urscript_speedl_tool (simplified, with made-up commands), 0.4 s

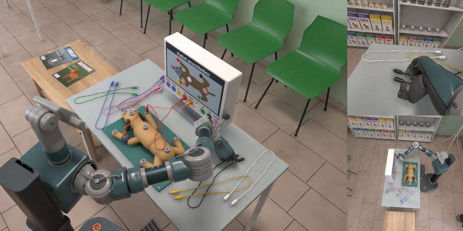R 286 1182 827, 47 86 20, 41 -1 -91, 13, tips 18 27 106, 17 67 108, 6 44 74, -10 40 66, -21 40 59. Base. Camera 1209, 0 74 67, 100 0 0

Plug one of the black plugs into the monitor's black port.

speedl(in_tool([0.002, -0.006, 0.057, 0.00, 0.00, 0.00]), a=5)
rq_move(220)
set_thumb([0.000, 0.000, 0.000])
set_index([0.000, 0.000, 0.000])
set_middle([0.000, 0.000, 0.000])
set_ring([0.000, 0.000, 0.000])
set_little([0.000, 0.000, 0.000])
set_base([0.000, 0.000, 0.000])
